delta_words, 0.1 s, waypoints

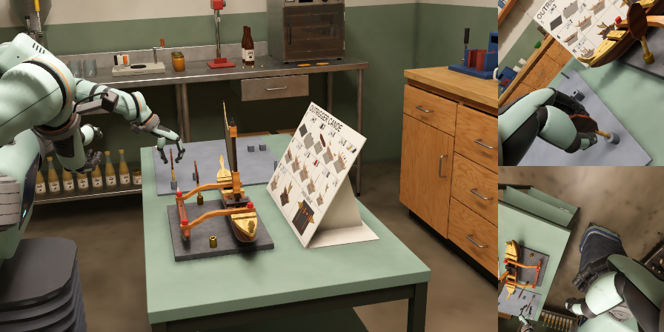R -261 244 858, 16 15 98, -27 96 -11, 20, tips 13 23 105, 20 56 106, 5 56 105. L -265 520 1625, 0 100 0, -98 0 -20, 21, tips 12 -22 105, 20 -57 105, 5 -57 105. Base. Camera 626, -1 32 95, 100 5 0

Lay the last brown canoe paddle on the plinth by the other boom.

R right 0 tipaway 0 close 1t500501500i500500500m500499500 L right 0 close 15t500491500i500506500m500509500 B499501500
